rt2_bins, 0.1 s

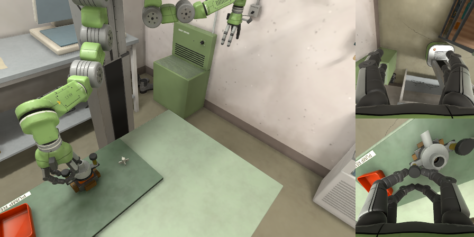R 295 -598 122, 0 0 -100, 62 79 0, 22, tips 18 -19 146, 18 19 146, -18 6 143, -18 -6 143. L 418 474 287, 0 0 -100, 0 -100 0, 126, tips 18 74 147, 18 -74 147, -18 -74 147, -18 74 147. Base. Camera 775 -781 745, -35 67 -65, 85 52 8

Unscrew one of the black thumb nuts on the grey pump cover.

0 128 127 128 128 128 117 206 128 127 128 128 128 128 128 129 128 128 127 128 128 128 128 128 128 128 0 128 128 128 128 128 128 128 128 128 128 128 128 128 128 128
